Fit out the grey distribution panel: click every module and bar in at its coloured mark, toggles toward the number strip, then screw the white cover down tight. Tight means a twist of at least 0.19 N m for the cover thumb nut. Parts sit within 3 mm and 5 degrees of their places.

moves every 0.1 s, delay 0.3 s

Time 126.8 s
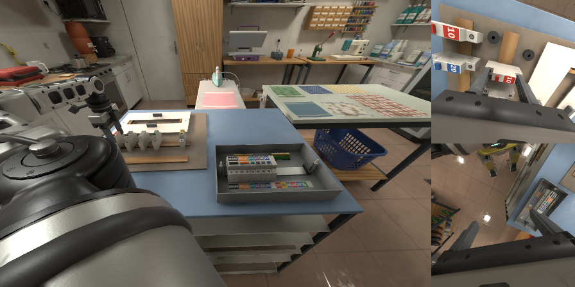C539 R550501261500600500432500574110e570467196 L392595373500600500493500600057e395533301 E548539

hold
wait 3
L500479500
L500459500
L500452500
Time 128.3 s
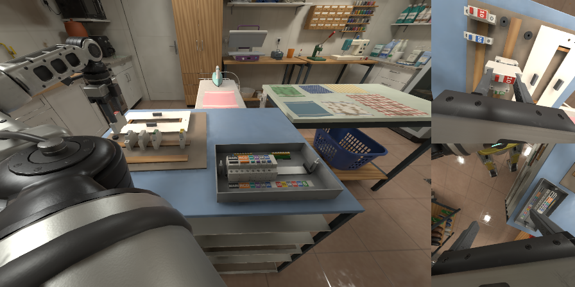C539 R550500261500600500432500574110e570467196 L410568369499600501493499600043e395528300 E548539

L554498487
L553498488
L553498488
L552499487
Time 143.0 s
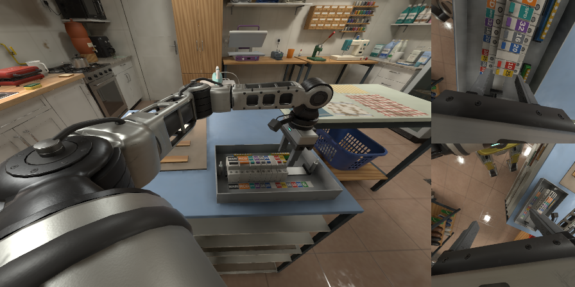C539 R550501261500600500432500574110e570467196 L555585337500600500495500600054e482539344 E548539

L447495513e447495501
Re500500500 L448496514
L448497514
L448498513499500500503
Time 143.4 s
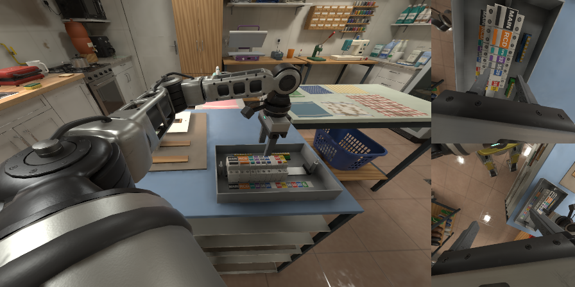C539 R550501261500600500432500574110e571467195 L533580343500600501495499600054e459538346 E548539

L448497513
L447498513
L448499513
L448499514
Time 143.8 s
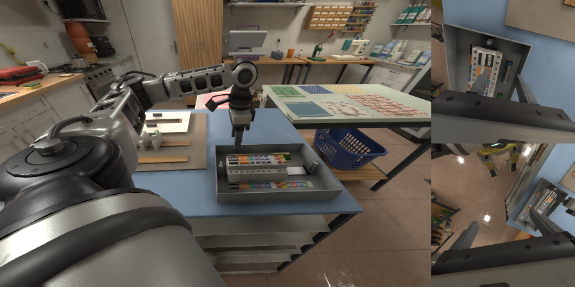C539 R550501261500600500432500574110e570467195 L509579349500600500495500600057e436536340 E548539

L448499514
L448500513
L448500513e468496472
L448500514
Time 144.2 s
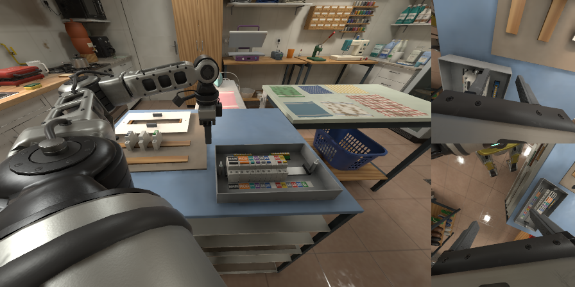C539 R550501261500600500432500574110e570467196 L486578354500600500495500600057e416534329 E548539

L448501514
L448501513
L448501513
L448502513
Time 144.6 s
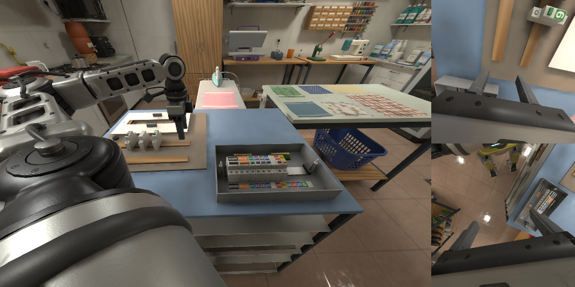C539 R550501261500600500432500574110e570467196 L459578361500600500495500600057e404532316 E548539

L447503514e489500481
L447503514e492501485
L448504513e494500488
L450506513e496501492
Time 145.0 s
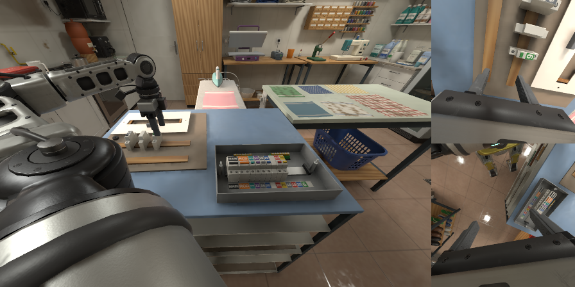C539 R550501261500600500432500574110e570467196 L439579366500600499495501600057e398530306 E548539

L455507512
L463508510
L476508506
L489507503
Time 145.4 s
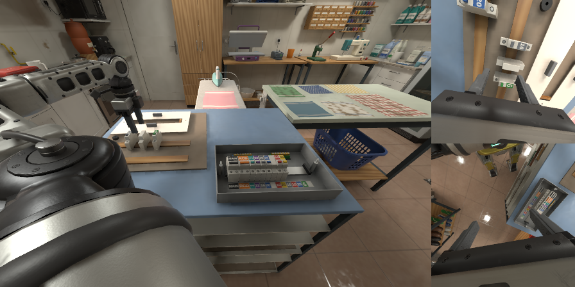C539 R550500261500600500432500574110e570467196 L416581371501600499495501600057e396531302 E548539

L497504501
hold
hold
hold
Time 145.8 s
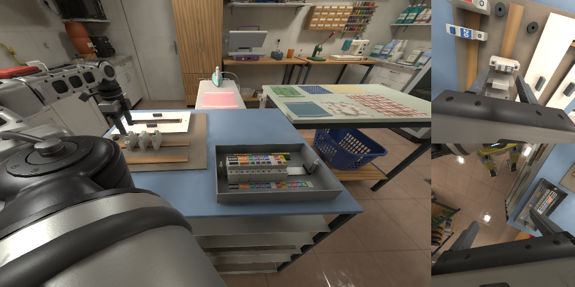C539 R550501261500600500432500574110e570467196 L407584374500600500495500600057e396531302 E548539

hold
L499516501500498500500
L498530501
L498525501501499500500
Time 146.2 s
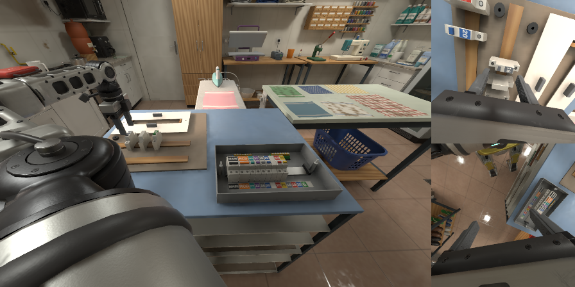C539 R550501261500600500432500574110e570467196 L407584374500600500495500600057e396531302 E548539

L500512500
L500504500
L500501500
hold
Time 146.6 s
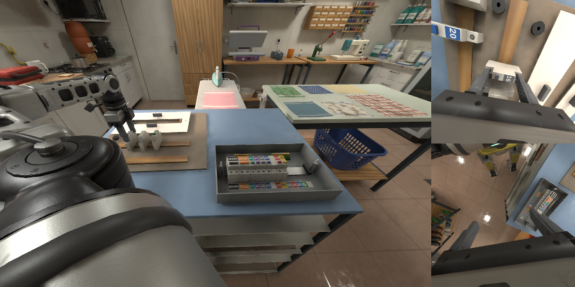C539 R550501261500600500432500574110e570467195 L406594374500600500493500600057e396532303 E548539

L500500500500500500477
hold
hold
hold
hold
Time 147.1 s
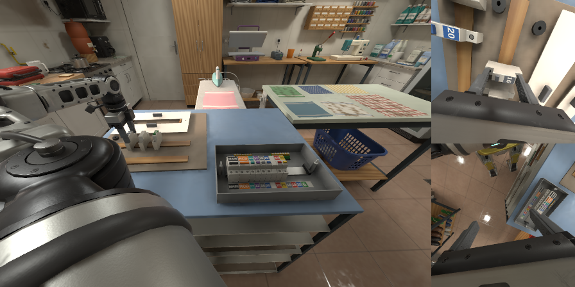C539 R550501261500600500432500574110e570467196 L406594374500600501493499600043e396532303 E548539

hold
L500479500
L500459500
L500452499e501496502
L504455499e502499505
L522468495
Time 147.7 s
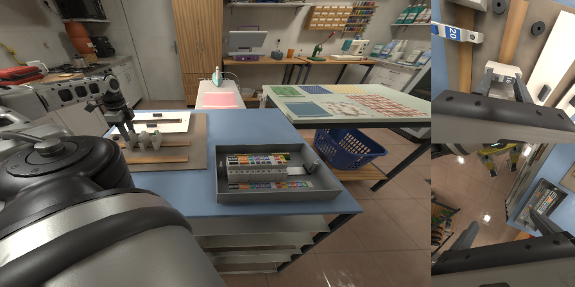C539 R550501261500600500432500574110e570467195 L406588374500600501493499600043e396530302 E548539

L541482490
L549490488
L550493488
L550495488
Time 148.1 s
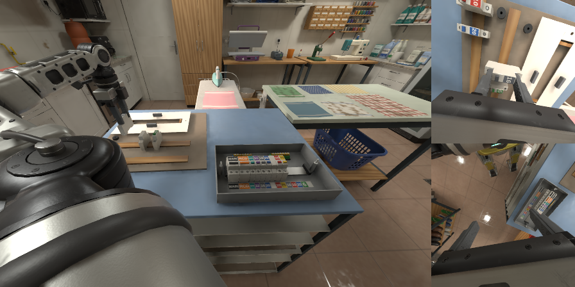C539 R550501261500600500432500574110e570467196 L416571372500600501493499600043e396530303 E548539

L551496487
L551497487
L551497488
L551498488
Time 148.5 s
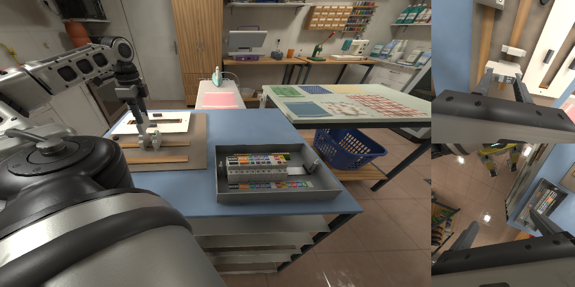C539 R550501261500600500432500574110e570467195 L435569367499600501493499600043e399530308 E548539

L551498488
L550499488
L550499488
L551499487499501499500
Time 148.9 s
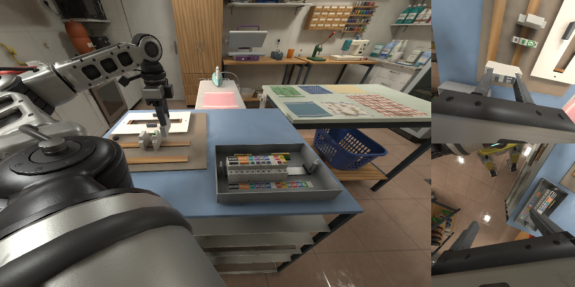C539 R550501261500600500432500574110e570467196 L458568362499600501493499600043e406531318 E548539

L551500487
L551500488500500500500
L550500488
L550500488e542503522
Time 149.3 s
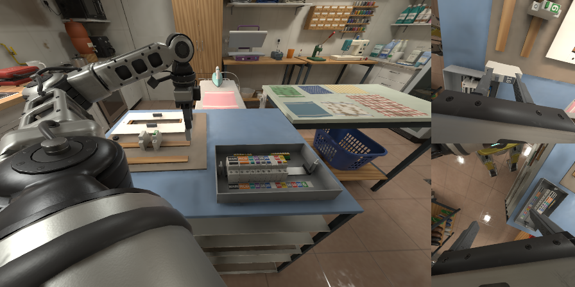C539 R550501261500600500432500574110e570467196 L481567356500600500494500600043e419534331 E548539

L551501488e544501519
L551501488e546500516
L550502487500501500500
L550502487e547496509
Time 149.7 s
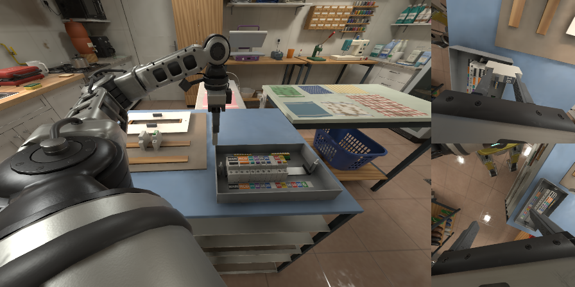C539 R550501261500600500432500574110e570468195 L504568351499600500494500600043e439536342 E548539

L550503488e546494506
Re501499500 L551503488e546495501
Re501502500 L551505487e545491498
L550506488e546490494
